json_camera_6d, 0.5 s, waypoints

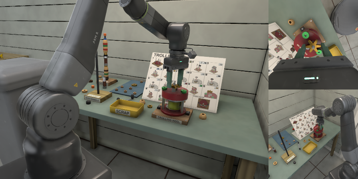R 182 -25 833, -1 94 33, -83 17 -53, 54. Base. Camera 417, 2 -94 -33
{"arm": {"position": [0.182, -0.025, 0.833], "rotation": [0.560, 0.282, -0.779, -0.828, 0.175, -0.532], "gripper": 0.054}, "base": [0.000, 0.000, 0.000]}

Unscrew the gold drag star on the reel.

{"arm": {"position": [0.181, -0.024, 0.833], "rotation": [0.979, -0.052, 0.197, 0.203, 0.331, -0.922], "gripper": 0.044}, "base": [0.000, 0.000, 0.000]}
